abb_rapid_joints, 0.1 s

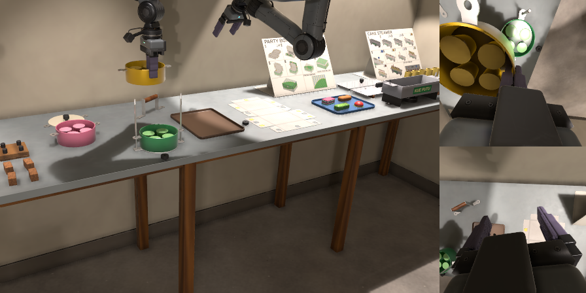R joints -4 0 -1 125 4 -86 -3, 490 -246 1138, 56 0 -83, 0 -100 0, 94. L joints 76 60 -104 127 -73 -21 50, 320 269 1068, 0 0 -100, -97 24 0, 7. Torso joints 651. Base. Camera -898 1161 1469, 64 -65 -41, -70 -71 4
T_ROB_R: MoveAbsJ [-4.1,0.5,-1.1,124.7,4.3,-86.4,-3.1], vmax, fine, tool0;
T_ROB_R: g_MoveTo 94.0;
T_ROB_L: MoveAbsJ [75.7,60.1,-103.5,126.5,-72.8,-21.2,49.9], vmax, fine, tool0;
T_ROB_L: g_MoveTo 6.7;
Set_torso [651.4];
Set_base [0.0,0.0,0.0];

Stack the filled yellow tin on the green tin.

T_ROB_R: MoveAbsJ [-4.2,0.6,-1.2,124.6,4.3,-86.1,-3.0], vmax, fine, tool0;
T_ROB_L: MoveAbsJ [74.2,63.5,-107.4,132.8,-70.3,-26.5,51.6], vmax, fine, tool0;
T_ROB_L: g_MoveTo 0.4;
Set_torso [652.5];
Set_base [0.0,-0.1,0.0];
